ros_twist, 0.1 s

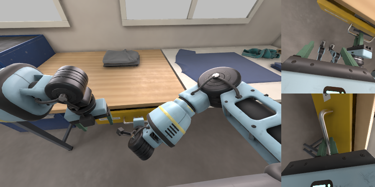R 483 -20 714, 76 0 -65, 65 1 76, 12. L 414 142 853, 1 0 -100, 17 -99 0, 89. Base. Head -6 46. Camera 225 -9 1207, 70 -7 -72, -10 -99 0

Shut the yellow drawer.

right_twist: {linear: {x: 0.026, y: 0.000, z: 0.000}, angular: {x: 0.00, y: -0.03, z: 0.02}}
right_gripper: {position: 0.009}
left_twist: {linear: {x: 0.000, y: 0.000, z: 0.000}, angular: {x: 0.00, y: 0.00, z: 0.00}}
left_gripper: {position: 0.089}
cmd_vel: {linear: {x: 0.000, y: 0.000}, angular: {z: 0.00}}
head: {pan: 0.00, tilt: 0.00}
